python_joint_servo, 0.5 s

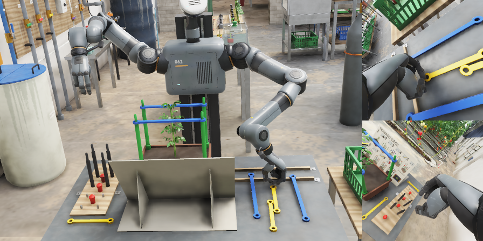R joints 55 139 -42 126 130 -54 4, 437 -409 405, -2 1 -100, 99 17 -2, 29, tips 17 24 123, 26 70 125, 6 70 124, -13 40 67. L joints 49 62 -69 99 60 -91 150, 555 309 18, 5 -25 -97, 16 -95 25, 0, tips 17 -39 107, 24 -51 108, 6 -44 69, -13 -41 61. Torso joints 545. Base. Camera 1913 137 910, -91 -11 -40, -9 99 -8
right.servo_j([0.955, 2.425, -0.726, 2.191, 2.266, -0.935, 0.062])
right.gripper.move(0.029)
right.move_thumb(0.017, 0.024, 0.123)
right.move_index(0.026, 0.070, 0.125)
right.move_middle(0.006, 0.070, 0.124)
right.move_ring(-0.013, 0.040, 0.067)
left.servo_j([0.858, 1.080, -1.212, 1.730, 1.050, -1.585, 2.611])
left.gripper.move(0.000)
left.move_thumb(0.017, -0.039, 0.107)
left.move_index(0.024, -0.051, 0.108)
left.move_middle(0.006, -0.044, 0.069)
left.move_ring(-0.013, -0.041, 0.061)
torso.move(0.545)
base.move(0.000, 0.000, 0.000)

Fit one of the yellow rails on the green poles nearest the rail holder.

right.servo_j([0.955, 2.425, -0.727, 2.191, 2.266, -0.934, 0.062])
right.gripper.move(0.030)
right.move_thumb(0.017, 0.023, 0.123)
right.move_index(0.025, 0.070, 0.125)
right.move_ring(-0.013, 0.040, 0.066)
left.servo_j([0.873, 1.075, -1.210, 1.729, 1.055, -1.615, 2.609])
left.move_thumb(0.018, -0.036, 0.107)
left.move_index(0.025, -0.054, 0.109)
left.move_middle(0.006, -0.044, 0.070)
left.move_ring(-0.013, -0.041, 0.062)
